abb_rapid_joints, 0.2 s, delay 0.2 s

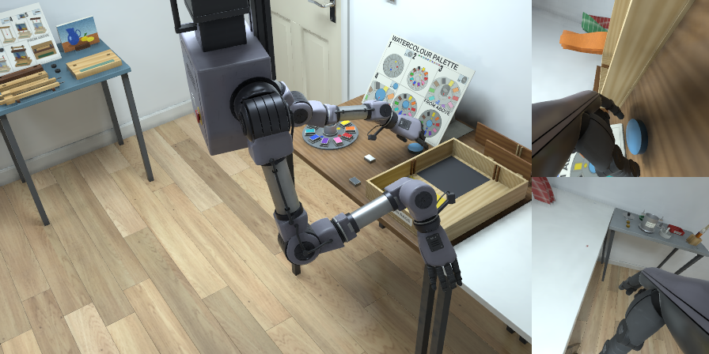R joints 1 13 107 -11 -97 96, 439 -401 128, 25 23 -94, -2 -97 -24, 96, tips 15 -12 123, 26 105 124, 5 106 125, -16 106 122, -40 102 103. L joints 31 0 49 30 -30 -84, 695 247 33, 54 30 -79, -59 80 -10, 49, tips 15 -3 124, 24 -89 126, 5 -44 74, -11 -40 66, -27 -38 60. Torso joints 634. Base. Camera -222 -1359 1307, 17 77 -61, 96 -28 -8
T_ROB_R: MoveAbsJ [1.4,12.7,106.9,-11.2,-96.8,95.7], vmax, fine, tool0;
T_ROB_R: g_MoveTo 96.0;
T_ROB_R: Set_thumb [15.1,-12.1,123.1];
T_ROB_R: Set_index [25.9,105.5,124.4];
T_ROB_R: Set_middle [5.0,106.4,125.3];
T_ROB_R: Set_ring [-16.1,106.3,121.7];
T_ROB_R: Set_little [-39.7,102.1,103.2];
T_ROB_L: MoveAbsJ [31.2,0.3,49.2,30.1,-29.9,-84.2], vmax, fine, tool0;
T_ROB_L: g_MoveTo 48.9;
T_ROB_L: Set_thumb [14.8,-2.5,124.5];
T_ROB_L: Set_index [24.3,-89.3,126.1];
T_ROB_L: Set_middle [5.0,-43.5,74.0];
T_ROB_L: Set_ring [-11.3,-39.8,65.7];
T_ROB_L: Set_little [-27.1,-37.7,59.6];
Set_torso [634.2];
Set_base [0.0,0.0,0.0];

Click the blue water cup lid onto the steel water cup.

T_ROB_R: MoveAbsJ [1.4,12.8,106.9,-11.2,-96.8,95.7], vmax, fine, tool0;
T_ROB_R: Set_thumb [15.0,-12.0,123.1];
T_ROB_R: Set_index [25.9,105.4,124.4];
T_ROB_R: Set_middle [5.0,106.3,125.3];
T_ROB_R: Set_ring [-16.1,106.2,121.8];
T_ROB_R: Set_little [-39.7,102.0,103.2];
T_ROB_L: MoveAbsJ [31.9,0.4,47.1,31.5,-28.7,-85.7], vmax, fine, tool0;
T_ROB_L: g_MoveTo 46.6;
T_ROB_L: Set_thumb [14.8,-5.5,124.5];
T_ROB_L: Set_index [24.3,-87.3,126.1];
T_ROB_L: Set_ring [-11.4,-39.9,65.6];
T_ROB_L: Set_little [-27.3,-37.6,59.2];
